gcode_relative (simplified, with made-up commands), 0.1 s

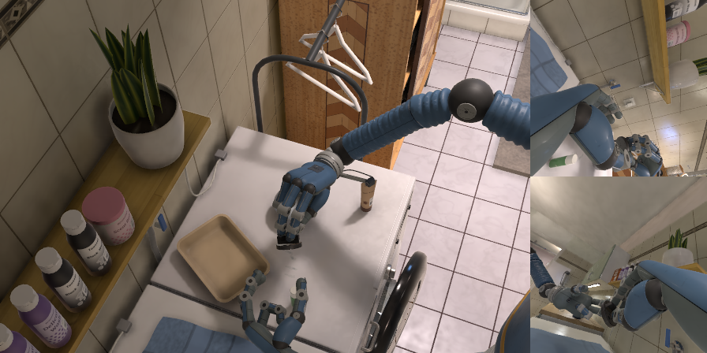R 791 86 261, 8 90 -44, 18 42 89, 3, tips 26 62 196, 42 92 199, 11 91 199, -19 69 90. L 749 240 271, 21 -96 17, -96 -17 21, 88, tips 27 -18 198, 42 -132 200, 11 -132 200, -18 -65 107. Camera 383 833 1728, 31 -49 -82, -89 -45 -7

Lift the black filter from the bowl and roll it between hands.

T1 G91 G1 X-5.1 Y10.3 Z6.1 A3.0 B-0.2 C1.0 S0.0
T2 G91 G1 X0.6 Y-4.8 Z0.9 A0.0 B-0.3 C-0.1 S88.0
